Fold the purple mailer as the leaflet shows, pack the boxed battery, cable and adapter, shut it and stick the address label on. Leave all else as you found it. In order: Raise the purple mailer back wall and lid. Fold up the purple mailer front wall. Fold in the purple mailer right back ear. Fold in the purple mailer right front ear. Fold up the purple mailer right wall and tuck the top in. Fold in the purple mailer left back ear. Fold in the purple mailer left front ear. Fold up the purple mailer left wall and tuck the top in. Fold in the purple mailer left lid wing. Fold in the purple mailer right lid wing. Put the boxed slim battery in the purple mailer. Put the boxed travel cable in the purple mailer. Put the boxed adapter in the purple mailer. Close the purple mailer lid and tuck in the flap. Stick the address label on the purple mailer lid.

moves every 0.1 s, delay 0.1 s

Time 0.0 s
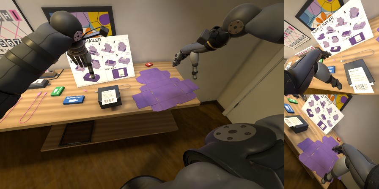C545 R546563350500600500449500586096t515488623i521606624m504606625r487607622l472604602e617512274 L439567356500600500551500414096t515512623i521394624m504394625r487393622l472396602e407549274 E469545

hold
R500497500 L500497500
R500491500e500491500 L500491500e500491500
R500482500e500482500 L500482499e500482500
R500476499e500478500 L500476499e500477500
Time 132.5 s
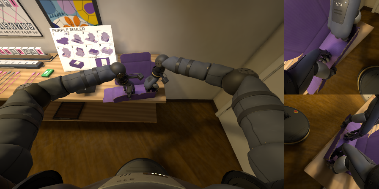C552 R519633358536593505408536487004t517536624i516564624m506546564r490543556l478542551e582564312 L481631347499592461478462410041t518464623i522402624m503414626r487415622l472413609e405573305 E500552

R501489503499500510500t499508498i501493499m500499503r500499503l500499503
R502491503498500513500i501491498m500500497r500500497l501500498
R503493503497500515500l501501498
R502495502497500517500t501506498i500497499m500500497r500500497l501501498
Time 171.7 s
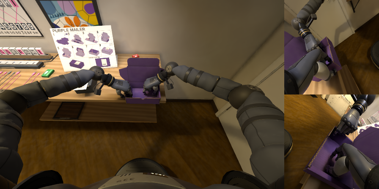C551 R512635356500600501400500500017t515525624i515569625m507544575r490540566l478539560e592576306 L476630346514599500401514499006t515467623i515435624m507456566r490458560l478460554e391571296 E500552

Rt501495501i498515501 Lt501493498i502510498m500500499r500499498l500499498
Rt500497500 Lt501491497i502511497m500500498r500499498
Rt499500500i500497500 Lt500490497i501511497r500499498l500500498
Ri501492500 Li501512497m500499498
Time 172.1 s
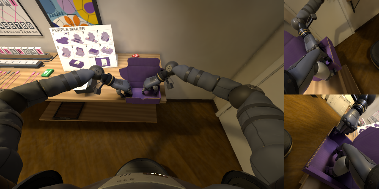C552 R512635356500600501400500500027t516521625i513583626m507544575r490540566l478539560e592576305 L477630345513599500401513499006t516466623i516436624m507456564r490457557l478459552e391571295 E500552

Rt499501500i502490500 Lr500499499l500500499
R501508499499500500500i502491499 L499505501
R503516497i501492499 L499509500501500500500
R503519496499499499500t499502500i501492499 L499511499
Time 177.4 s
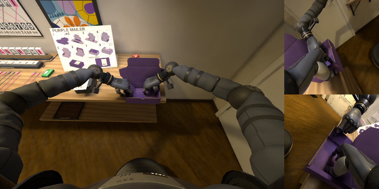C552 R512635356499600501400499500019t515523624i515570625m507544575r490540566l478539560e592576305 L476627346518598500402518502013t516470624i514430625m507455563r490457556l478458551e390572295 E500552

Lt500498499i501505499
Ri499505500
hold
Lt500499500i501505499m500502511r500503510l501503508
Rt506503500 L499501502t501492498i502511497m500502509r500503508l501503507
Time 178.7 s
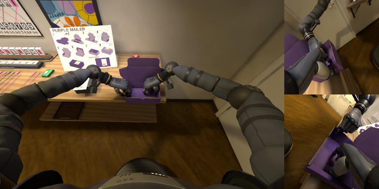C552 R512635356500600501400500500019t515523624i515571625m507544575r490540566l478539560e592576305 L476627347522598499402522503002t516464623i516439624m507457565r491459558l479459553e390573294 E500552

Ri499506502 Lr499499499l500499499
Lt502483494i503515495m500499499r499499499l500499499
Rt507501500
Ri499507501
hold
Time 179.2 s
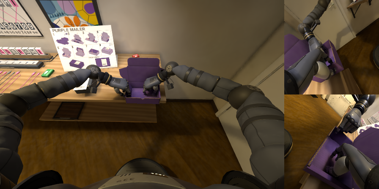C552 R512635356500600501400500499019t515523625i515570626m507544575r490540566l478539560e592576305 L476627347522598500403522503002t516464623i516439625m507456563r490458556l478459551e390573294 E500552

Ri499508501
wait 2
Ri499509500 L501500502499500501500t501489497i501510497
L502501502499500503500t500497499i500502499
L503502502500500505500t500501500i500499500
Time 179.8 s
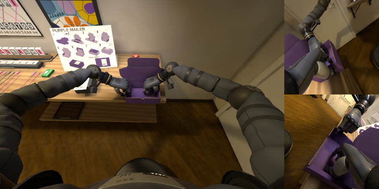C552 R512635356499600501400499499019t515523624i515570625m507544575r490540566l478539560e592576305 L476627347521598499402521502003t516465624i517439625m507456563r490458556l478459551e390573294 E500552

L504502502500500506500t500502499i500497500
Rt506500501i498508501 L504504502500500506500t500502499i500497500
L504505502500500507500t500505499i500495500m500500501r500500501l500500501
L504505502500500508500t499508500i499492500m500501505r500500503
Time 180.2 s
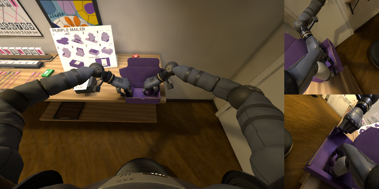C551 R512635356500600501400500499019t515523624i515571625m507544575r490540566l478539560e592576305 L477627347511599500401511502011t517471623i516434625m507456563r490458556l478459551e392570297 E500552

Rt507499501 L504505502500500508500t499509501i499491501m500500506r500501503l501502505
L505506503500500510500t498507501i498492500m499500506r500502507l500501503
L505506503500500513500t499502501m499500506l501503504e515485515
Ri499508502 L505506502500500516500i499497500m500501505l501502503
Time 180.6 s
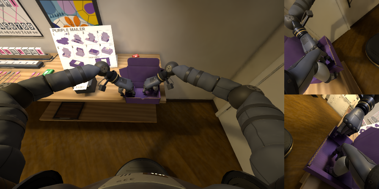C551 R512635356500600501400500499019t515523624i515571625m507544575r490540566l478539560e592576305 L479629347499600500400499503024t515479624i515425625m506456569r490460562l478460555e395568300 E500552

L504506502500500517500t500498500i500499500r500500502l501501503
Rt507498501 L504507502500500517500i500500501m500500502r500500502
L503506502500500517500t501491499i501507500r500500501
L502504502500500514500t501490498i501508499m500500498r500499499l500499500
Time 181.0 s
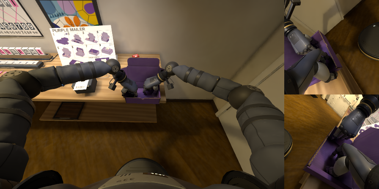C551 R512635356499600501400499499019t515523625i515570626m507544575r490540566l478539560e592576305 L479631347474596500404474502024t515479624i514423625m506457574r490460565l479461558e404562307 E500552

Ri498510501 L501504503500500509500t501489498i501509498m500500497r500499498l500499499
L501503502500500504500t501488498i501509499m500500497r500500497l500499498
Lt500488498i501508499m500500497r500500497l500500498
Lt501487497i501507499m500500497r500500497l500500498
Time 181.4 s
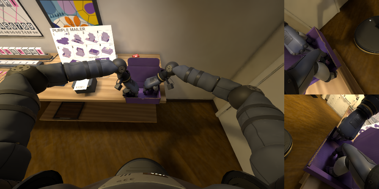C551 R512635356499600501400499499019t515522625i515570626m507544575r490540566l478539560e592576305 L479631347462593501407462502016t515475624i515430625m506457571r490459563l479460557e410559310 E500552

Rt507499500i498511500 Li501507498m500500497r500500497l501499498
Lt501490498i500504499m500500497r500500497l501499498
Ri498512500 Lt501488497i500504499m500500497l501499498
Lt501484496i501508498m500499498r500499498
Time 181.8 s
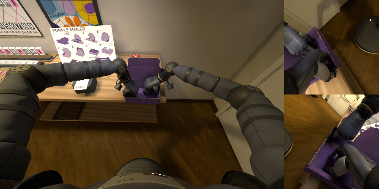C551 R512635356500600501400500499020t515522624i515570625m507544575r490540566l478539560e592576305 L479631347462593501407462502014t515474624i516433624m506457567r490459560l479460554e410559310 E500552

Ri499511501 L502502502t501483496i501509498m500499500r500499500
L501502502t502482495i502510497
Rt507498501 Lt502481495i502511497l500500501
Ri499511502 L500503502t502481494i502512496m500500501
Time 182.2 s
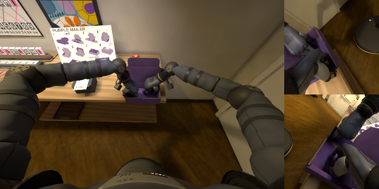C551 R512635356500600501400500499020t515523624i515571625m507544575r490540566l478539560e592576305 L478631347463593501407463502013t516472623i516433624m506456566r490459559l479459553e409559310 E500552

Lt502480494i501514496
L499504502t502480494
Rt507498501 L499504502t502479493i502516495
L498504502t502476492i502519494m500500499l500500499
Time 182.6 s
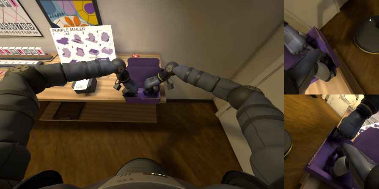C551 R512635356499600501400499500020t515523624i515571626m507544575r490540566l478539560e592576305 L478631347463593501407463502010t516470623i516433624m506456567r490458560l479459554e409559310 E500552

L498505502t503476492i503520494
L498505502t503476492i503521493r500500499
L498505502t503475491i504522493
Rt507497501 Lt503475490i503521492
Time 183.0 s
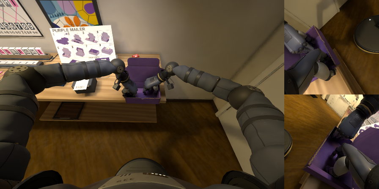C551 R512635356499600501400499500020t515523624i515571626m507544575r490540566l478539560e592576305 L477632347462593501407462502003t516465622i516439623m506456566r490459559l478459553e408559310 E500552

L501504501t503474489m500500499
Ri498512501 Lt503473488i502517492r500499499
L501505501t504472487i503518492l500500499
Lt504470486i504520491
hold
Lt505469485i504522490m500499499r499500499
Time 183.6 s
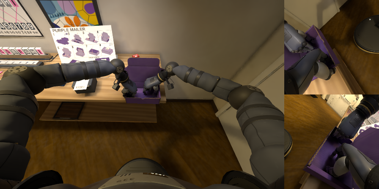C551 R512635356499600501400499499020t515523624i515571626m507544575r490540566l478539560e592576305 L476632347463593501407463502000t516463622i516443622m506456565r490458558l478459552e408559309 E500552

Lt505468484i505523489
hold
Lt505466482i505524487m500500499l501499499
Rt507496501
L501507502t506464481i505526486r500499499l500499499
L501509502
Ri499512500 L501511501
L501512501
L501512501t504464480i505527484m500500499
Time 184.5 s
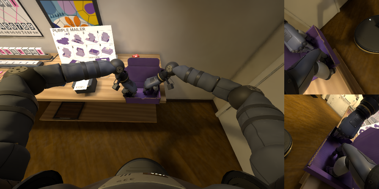C551 R512635357499600501400499499021t515522624i515573625m507544575r490540566l478539560e592576306 L476632348463593501407463502000t516463623i517444622m507455563r490457556l478458551e408560310 E500552

hold
Ri499506501
Ri499505501
Rt507497502i499504501 Lt504466483i505524487r500500499
Ri500503501 Lt503473488i503517492
Ri500503501 Lt502479492i502512495
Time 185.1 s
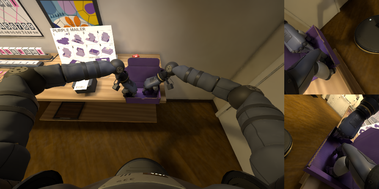C551 R512635357500600502400500499023t515522624i514576626m507544575r490540566l478539560e592576306 L477632348463593501407463502000t516464623i517445622m507455563r490457556l478458551e408560310 E500552

Ri501502501 Lt501482494i501509497
Ri501501500 Lt501485495i501506498
Rt507498500i501500500 Lt501486496i501504499
Rt507498500 Lt501487497i501502500
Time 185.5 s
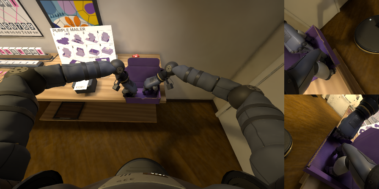C551 R512635357500600502400500500023t515522625i515575626m507544575r490540566l478539560e592576306 L477633347463593501407463502000t516465623i517445622m507455562r490457556l478458551e408560310 E500552

Ri500499500 Lt501488497
Ri500498500 Lt501489497i500500501
Rt507499500
Ri500497500
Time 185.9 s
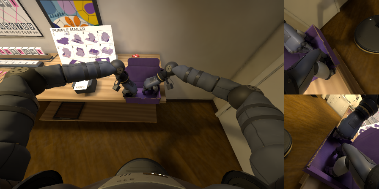C551 R512635356500600501400500500024t515521625i515575626m507544575r490540566l478539560e592576306 L477633347463593501407463502001t516465623i517443623m507455562r490457556l478458551e408560309 E500552

Rt507500500i500496500 Lt501491497
hold
Rt507501500i501496500
Rt507502501i501495500
Lt501494498
Rt507503501i501494500 L501505501t500498500i500501500
Rt507503500 L501504501t500501500i500499500
Ri501493499 L501502501t500502500i500498500
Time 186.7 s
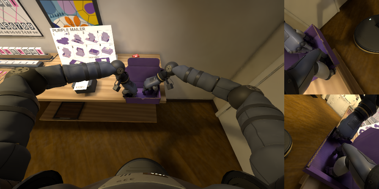C551 R511635356499600501400499500024t515520625i515574626m507544575r490540566l478539560e592576305 L477634347463593501407463502002t515466624i517443623m507455562r490457556l478458551e408560309 E500552

Rt507504500 L502500502t500503500i500496500
Ri501492499 L502498502500500499500t500504500i500495501
Rt507505500 L502496502500500498500t500509500i499491501m500501505r500502504l501502502
Ri501491499 L502496502t500510501i499492502m500501506r500501504l500501503
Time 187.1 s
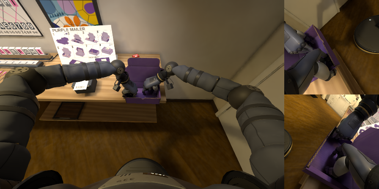C552 R511635356499600501400499499024t515520625i515574626m507544575r490540566l478539560e592576305 L477633347464593501407464502008t515470624i517438624m507455563r490457556l478458551e408560309 E500552

Rt507506500 L502497502t500507501i499493502m500499507r500502507l501502506
Ri501490499 L502498502499500499500i499496501m500500506l500501503
Ri501490498 L502498502m500500505r500500504l501502503e501496501
Rt506507499 L501498502t500499500i499499500m500500502r500500502l501501503
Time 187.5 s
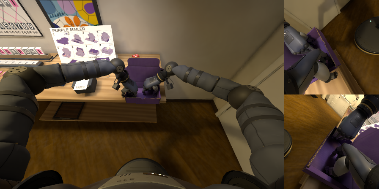C552 R511635356499600501400499500023t515521625i515572626m507544575r490540566l478539560e592576305 L478631347465594500406465502020t515478625i516430625m507456571r490460563l478461556e408560309 E500552

Ri501491498 Lm500500502r500500502
Ri500501500 Lr500500502
Ri500503501 L500501502r500500502
Ri500504501
Rt506503501i499505502
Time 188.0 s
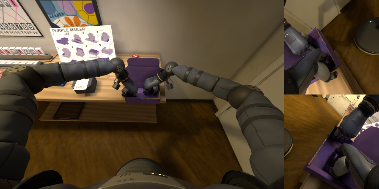C552 R512635356501600501400501500016t516524624i516565624m507544575r490540566l478539560e592576305 L478630347465594500406465502020t515477624i515429626m507456574r490459566l479462559e408558309 E500552

Ri499507502 L500501502500500499500
Rt505503501i498508502 L499500502500500496500
Rt505502501i498509502 L497498502499500493500
Ri498510502 L495495502499501488500
Rt505501501i498511502 L494492502499501484500
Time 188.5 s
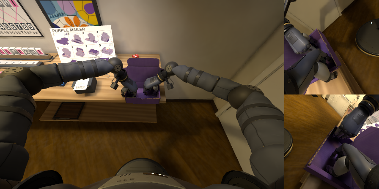C552 R512635356501600501400501500015t515525624i516565625m507544575r490540566l478539560e592576305 L478629347470595500405470502020t515477624i515429626m507456574r490459566l479462559e405559308 E500552

Rt505500500i498512501 L494487503500500483500
Ri498513501 L496483506500499484500
Rt505499500i499514501 L501481509499500485500
Rt505499501i499515502 L506483512499500487500
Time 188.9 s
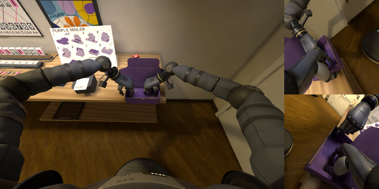C551 R512635356501600501400501500016t515524624i515566625m507544575r490540566l478539560e592576305 L477623347494600501400494503020t515477624i515429626m507456574r490459566l479462559e396563301 E500552

L510490515499500489500
Rt505498501i499515501 L512497516499500491500
Ri499516501 L510504514499500494500e509506505
Ri498515501 L507509509499500496500e506505503
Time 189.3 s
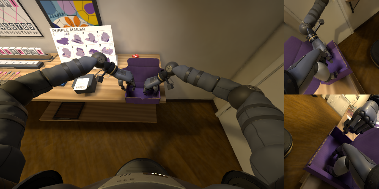C552 R512635356500600501400500500018t515524624i515570625m507544575r490540566l478539560e592576305 L482618353512599500401512503020t515477624i515429626m507456574r490459566l479462559e398567302 E500552

Rt504497501 L503511506500500498500
L500512503
L500516502
Rt505497501 L500519502t498500500
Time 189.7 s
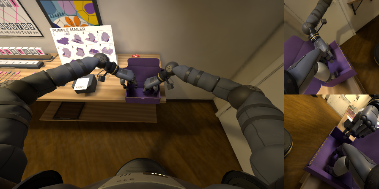C551 R512635357500600501400500500020t515523624i514573625m507544575r490540566l478539560e592576306 L483619355514599500401514503020t517477624i515429626m507456574r490459566l479462559e399568303 E500552

Ri499510501 L500520502
L500521501t497501501
Rt506497501i500508501 L501521501t496502501
hold
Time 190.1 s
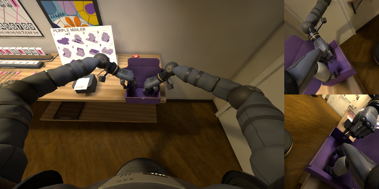C551 R512635357500600502400500500021t514523624i514574625m507544575r490540566l478539560e592576306 L483619356514599501401514502018t517476623i515429626m507456574r490459566l479462559e399568304 E500552

Lt495503502
Rt506497501i500507501
Ri500506502 Lt494503502
Lt494504501
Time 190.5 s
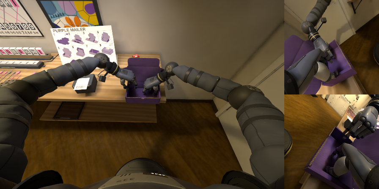C551 R512635357500600502400500500021t514523624i514574625m507544575r490540566l478539560e592576306 L483619356513599501401513502019t517476624i515429626m507456574r490459566l479462559e399567304 E500552

Rt506497501i500505501
Ri501506501 L500517502t494504501
L500511502
Ri501505501 L499502502t494504501
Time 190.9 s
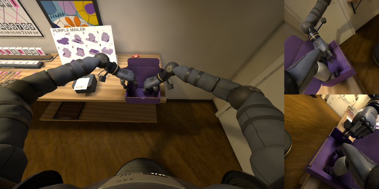C551 R512635357499600502400499500021t515522625i515573626m507544575r490540566l478539560e592576306 L483619355513599500401513503019t516477625i515429626m507456574r490459566l479462559e399567303 E500552

Ri501505500 L498493503499499498500t494504500
L491486503499495498500
Ri500504500 L484484501499491499500t502499500e482486490
L476488500498486500500t504497500e476486484
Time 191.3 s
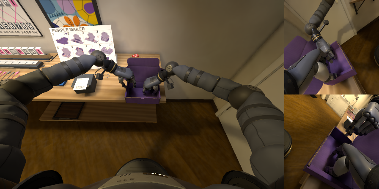C552 R512635356499600501400499500022t516522625i516573626m507544575r490540566l478539560e592576305 L479614354514599500401514495023t510481625i515429626m507456574r490459566l479462559e394564300 E500552

L471491500497483500500
Ri500503500 L468493500497482500500t503498499
Rt503498500i499502500 L468493500497482501500
L469493500496482501500
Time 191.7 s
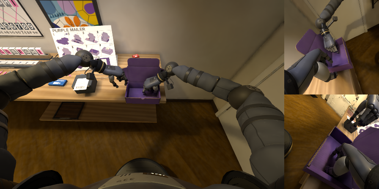C552 R512635356500600501400500500022t516522624i516573625m507544575r490540566l478539560e592576305 L468610353514599500405513472020t515478625i515429626m507456574r490459566l479462559e386561293 E500552

L469493501496482501500
Ri500502501 L469493501497482500500
Rt504500501 L471493502498482500500e483489478
Ri500501501 L477495504498482498500e487490482
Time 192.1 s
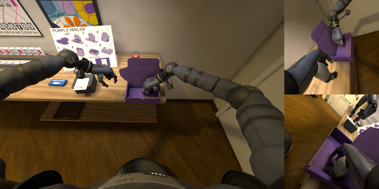C552 R512635356499600501400499500022t515521624i515572625m507544575r490540566l478539560e592576305 L454606353514599499416511447020t515478624i515429626m507456574r490459566l479462559e377557283 E500552

L484496508499483495500
Rt504501501 L492498512501484492500
L497500514503485491500
L499500515503485490500
